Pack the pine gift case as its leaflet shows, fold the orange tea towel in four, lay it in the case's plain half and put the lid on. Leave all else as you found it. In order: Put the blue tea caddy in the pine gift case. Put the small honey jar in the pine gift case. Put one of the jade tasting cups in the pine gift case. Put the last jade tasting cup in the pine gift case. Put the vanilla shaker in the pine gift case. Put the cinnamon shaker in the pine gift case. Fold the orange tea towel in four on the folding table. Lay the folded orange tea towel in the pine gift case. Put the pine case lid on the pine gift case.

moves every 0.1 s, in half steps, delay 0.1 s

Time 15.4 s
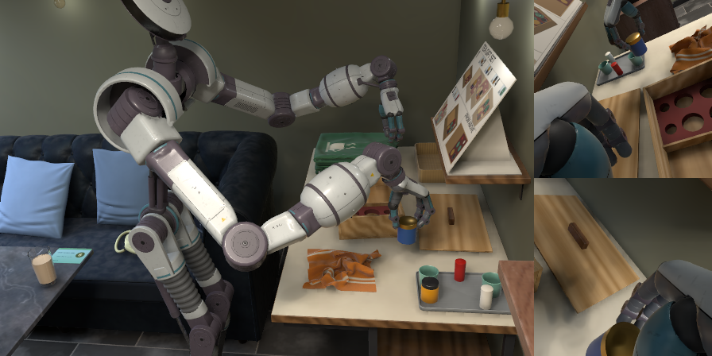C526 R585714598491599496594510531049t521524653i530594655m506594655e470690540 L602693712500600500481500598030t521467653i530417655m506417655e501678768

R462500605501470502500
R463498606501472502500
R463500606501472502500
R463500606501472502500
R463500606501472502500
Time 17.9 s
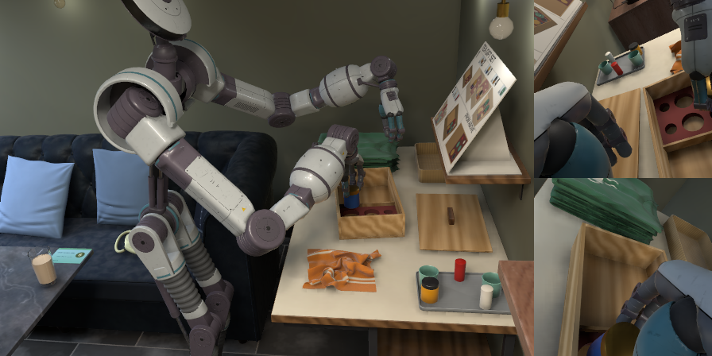C526 R556727672496599491552510585049t521524653i530593655m506593654e479700571 L602693712500600500481500598030t521467653i530417655m506417655e501678768

R498530501
R498528501
R500526500
R502524499
R500522500
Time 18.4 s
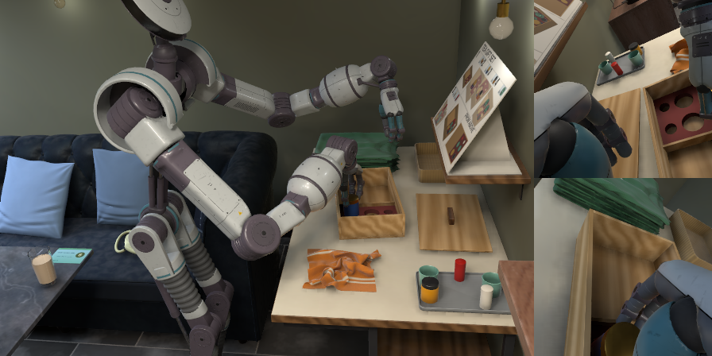C526 R556735672497600491552509585049t522524653i530593655m506593654e475703570 L601693712501600500481500598030t521467653i530417655m506417655e501678768

R500518500
R500510500
R500504500
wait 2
Rt500510499i499493499m500497500
Rt500503500i500498500m500499500
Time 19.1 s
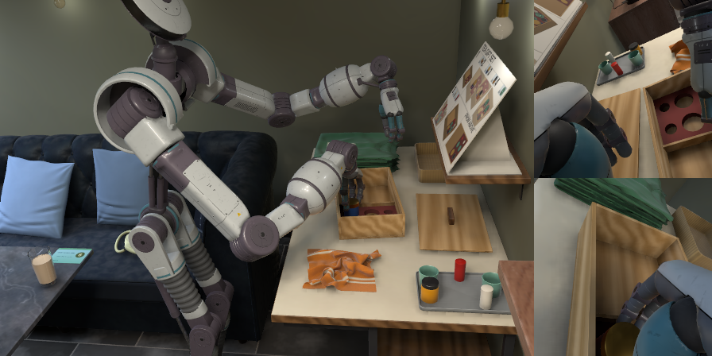C526 R556738672497600491552509585049t522524653i530593655m506593654e474704570 L601693712501600500481500598030t521467653i530417655m506417655e501678768

Rt500499500i500501500m500501500
hold
Ri500501500m500501500
Rt500499500i500501500m500501500
Rt500497500i500503500m500503500
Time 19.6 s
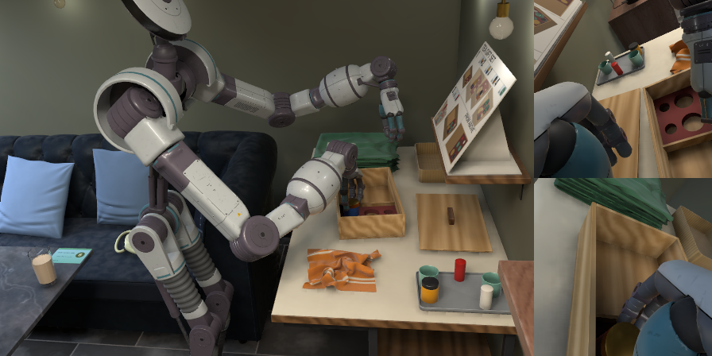C526 R556738672497600491552509585053t521522653i530595655m506595654e474704570 L601693712500600500481500598030t521467653i530417655m506417655e501678768

Rt501496500i500504500m500504500
Ri500503500m500502500
Rt500498500i500501500
Ri500499500
R500492500
R500478500
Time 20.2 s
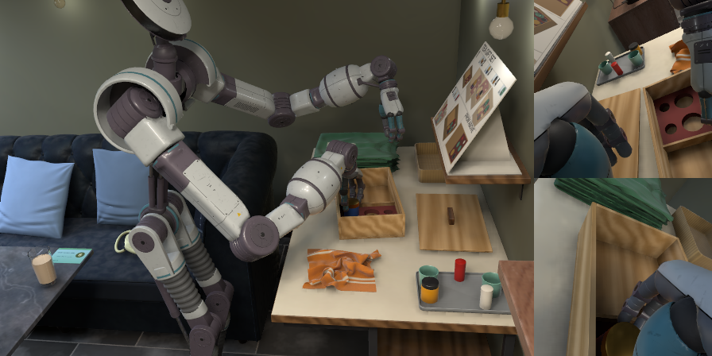C526 R556738672497600491552509585060t522518653i530598655m506598654e474704570 L601693712501600500481500598030t521467653i530417655m506417655e501678768

R500456500
R501440497
R506434484t500501500i500499500
R512440466500502500500
R519466440500510504500
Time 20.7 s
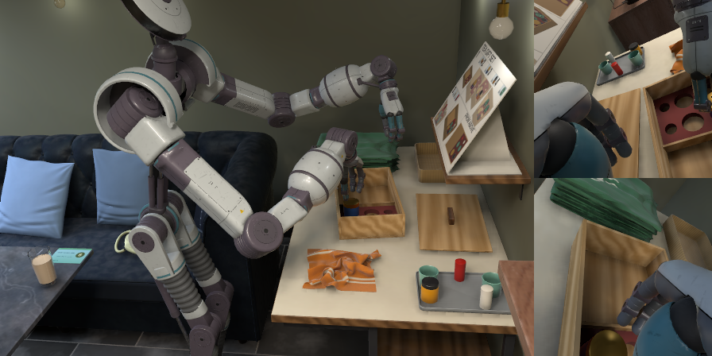C526 R557724669498600491552509585059t521518653i530597655m506598654e477700568 L601693712501600500481500598030t521467653i530417655m506417655e501678768

R527488419502518506500
R532504406503522508500e483492447
R535508399503520505500
R534508397503518505500
R533510396502520506500
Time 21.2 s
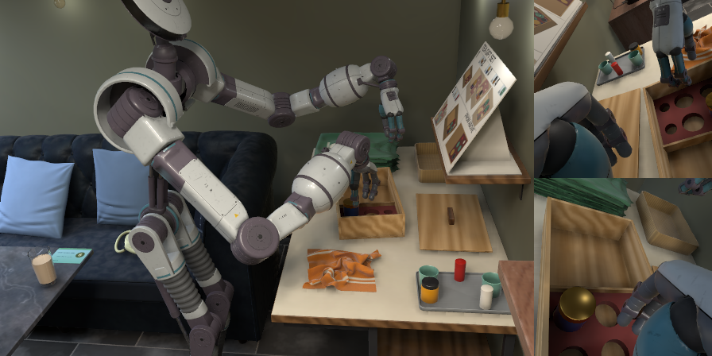C526 R564723648492599494564510576058t522519653i530597655m506598654e475698558 L602693712501600500481500598030t521467653i530417655m506417655e501678768

R534510397502520506500
R536510396500520504500
R536510396500520504500
R533510396502520506500
R533508396503518505500
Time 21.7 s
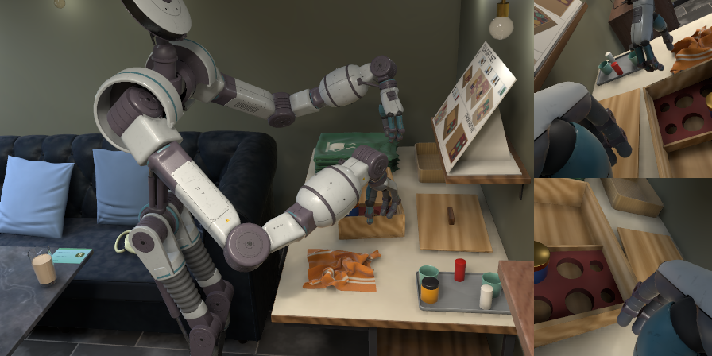C526 R572726621486599498576512564058t522519653i530597655m506598654e470695547 L601693712501600500481500598030t521467653i530417655m506417655e501678768

R533508396502518503500
R533510396500520504500
R536510396500520504500
R536508396502520506500
R533508396502518506500
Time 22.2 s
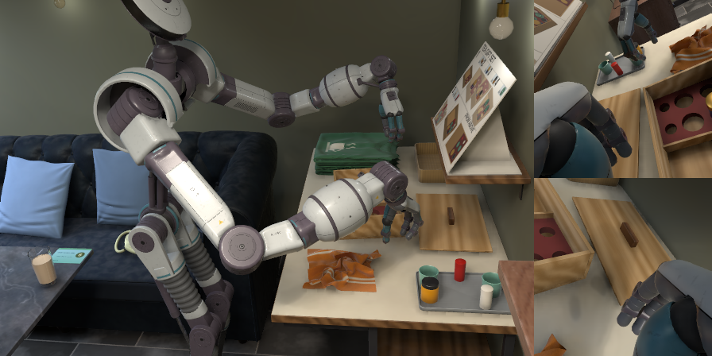C526 R581728594481598503585515550058t522519653i530597655m506598654e467692539 L601693712501600500481500598030t521467653i530417655m506417655e501678768

R533510396502518503500
R533510396502520503500
R534508397500520504500
R532506401500518504500
R528508413499516503500
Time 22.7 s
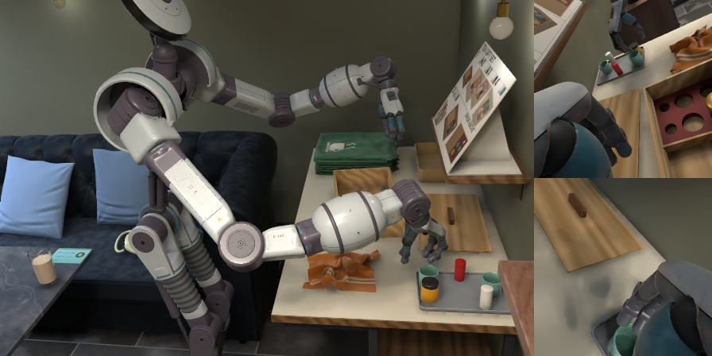C526 R590730567477597509592519535058t522519653i530597655m506598654e468686534 L601693712501600500481500598030t521467653i530417655m506417655e501678768

R523508428499514503500
R517504452499510503500
R509502470500506500500
R504500488
hold
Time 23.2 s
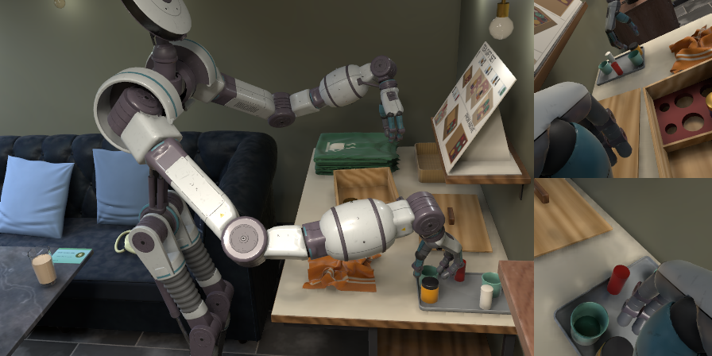C526 R594732553476596512594521527058t522519653i530597655m506598654e472682533 L602693712501600500481500598030t521467653i530417655m506417655e501678768

R500500500
hold
R500502500
R501510502
R501522502
R500536500
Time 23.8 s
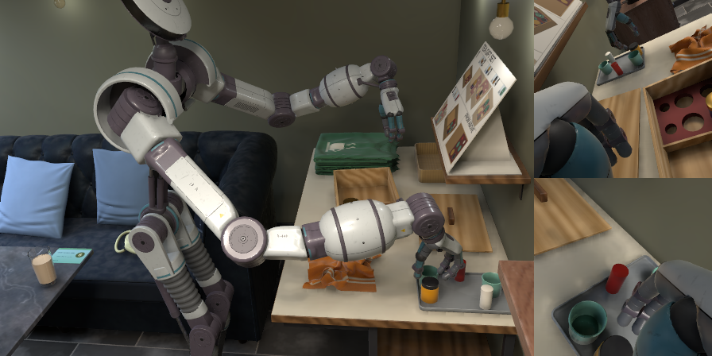C526 R594733553476596512594520527058t522519653i530597655m506598654e471682533 L601693712501600500481500598030t521467653i530417655m506417655e501678768

R500544500
R500540500
R498530501
R498514501
hold
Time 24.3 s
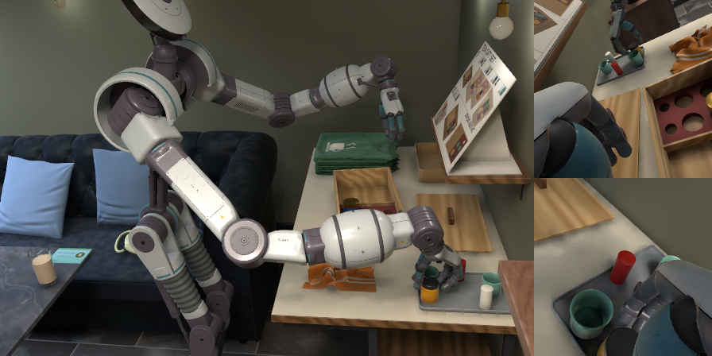C526 R594742553476596512594520527058t522519653i530597655m506598654e471685535 L602693712501600500481500598030t521467653i530417655m506417655e501678768

hold
Rt500502500i500498500m500499500
Rt500505500i500494500m500495500
Rt500508500i500491500m500492500
Rt500510500i500489500m500490500
Rt500510500i500494500m500490500
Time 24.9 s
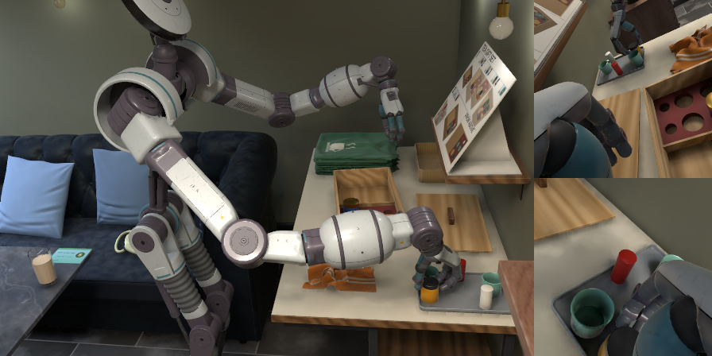C526 R594742553476596512594520527044t522525653i530589655m506590654e471685535 L602693712500600500481500598030t521467653i530417655m506417655e501678768

Rt500498500i500500499m500495500
Rt500502499i500496499m500501500
Rt500508498i500492498m500500499
Rt501515497i499490498m500498498
hold
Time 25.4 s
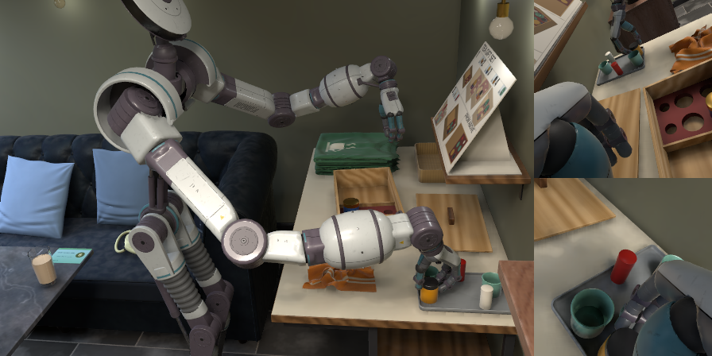C526 R594742553476596512594520527041t521526653i530587654m505589654e471685535 L601693712500600500481500598030t521467653i530417655m506417655e501678768

Rt501514498i499490498m501496499
R502490499
R502476499
R500452500m500496499
R498434501
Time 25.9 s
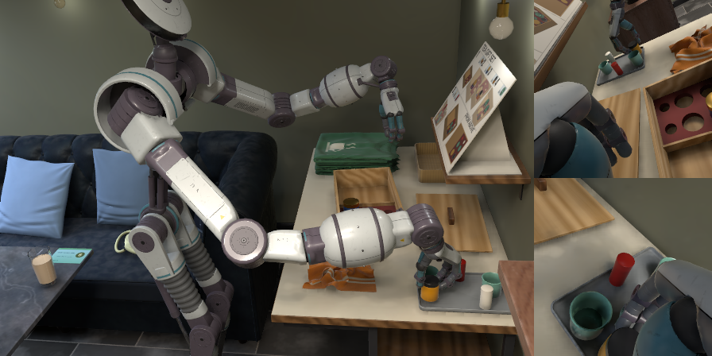C526 R594739553476596512594520527041t521527653i530587655m506588654e471685535 L602693712501600500481500598030t521467653i530417655m506417655e501678768

R499418498e505470478
R499410503
R495410515
R485424536501498502500
R475448566499490503500
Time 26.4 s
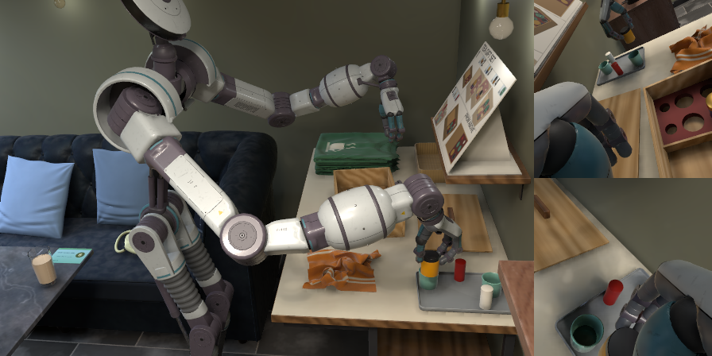C526 R593718555476596512594520527040t521527653i530587655m506588654e472679530 L601693712500600500481500598030t521467653i530417655m506417655e501678768

R467470590501484502500
R461492606501480502500
R459500607501482502500
R461500606500484500500
R461500606500484500500
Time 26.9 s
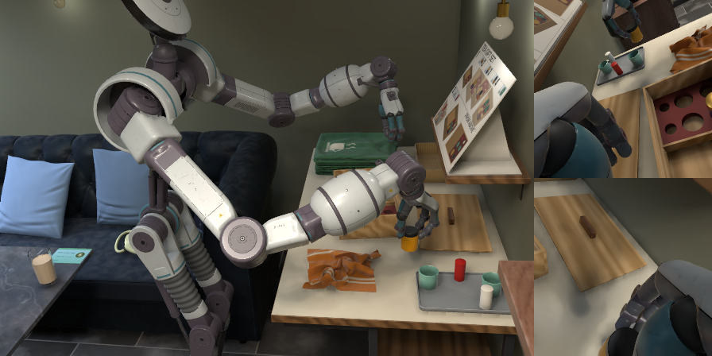C526 R584713579475596508590520539040t521527653i530587655m506588654e471682532 L602693712500600500481500598030t521467653i530417655m506417655e501678768

R459502607501482502500
R459502607501482502500
R460498604501484502500
R461500606501484502500
R460500604501484502500
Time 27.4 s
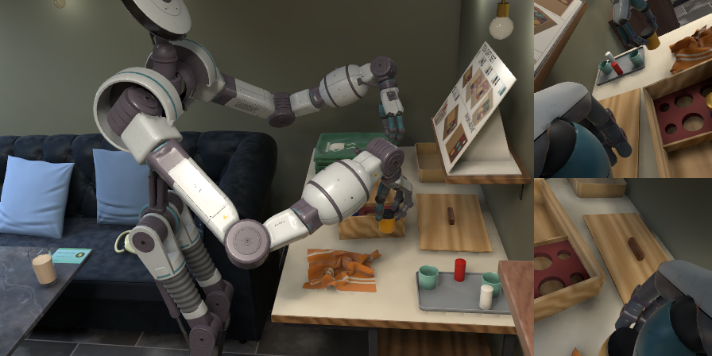C526 R573713606474596504583520552040t521527653i530587655m506588654e471688539 L602693712500600500481500598030t521467653i530417655m506417655e501678768

R459502607501482502500t502513498
R460502604501482502500
R461506606501480502500
R460512604500484500500e514514541
R462518600500488500500
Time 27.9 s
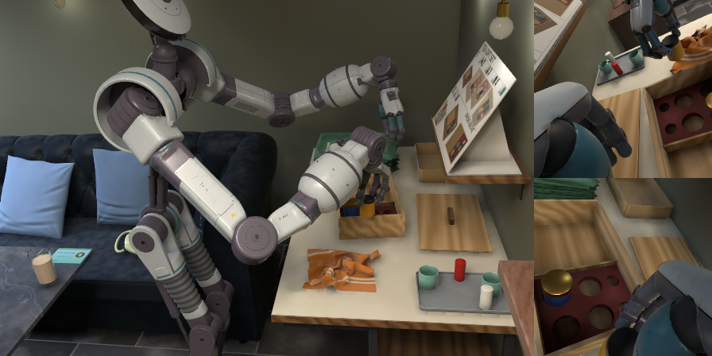C526 R563714633473596499573521565040t521527653i530587655m506588654e475692550 L602693712500600500481500598030t521467653i530417655m506417655e501678768

R466522588502492499500
R471520570503494501500
R481516548501496502500
R488510529500496500500
R494504513
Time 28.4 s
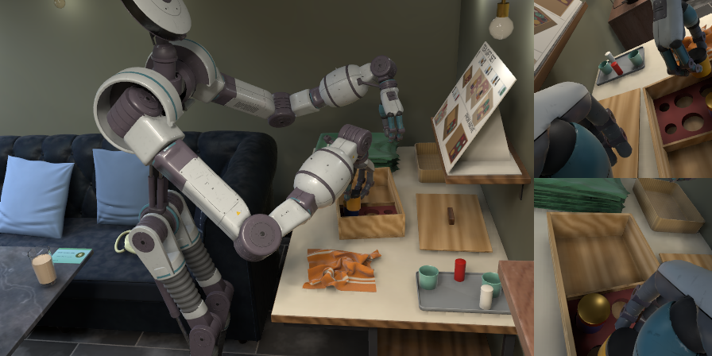C526 R556719652473596498569521570040t521527653i530587655m506588654e477696559 L601693712501600500481500598030t521467653i530417655m506417655e501678768

R498502504
hold
hold
R500510500501500502500
R500522500
R503544501502500503500
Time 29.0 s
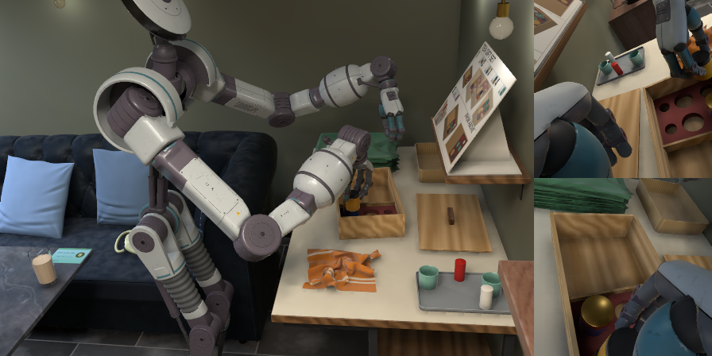C526 R555721653473596498568521570040t521527653i530587655m506588654e476697560 L602693712501600500481500598030t521467653i530417655m506417655e501678768

R503556501502500503500
R503554501502500503500
R501544502501500502500
R501532502
R500528500
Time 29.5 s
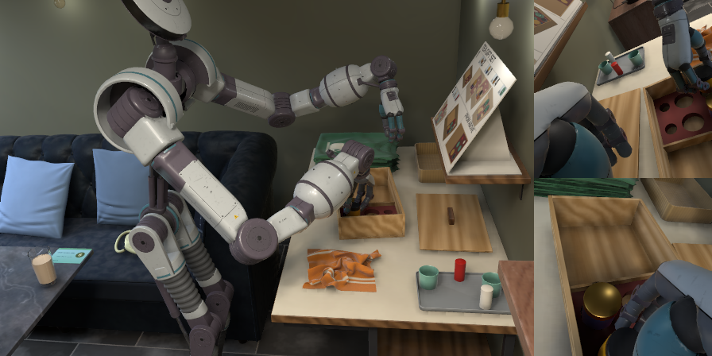C526 R556733653470595499567522571040t521527653i530587655m506588654e473701562 L602693712501600500481500598030t521467653i530417655m506417655e501678768

R500524500500500500500
R499526498
R499524498
R500520500
hold
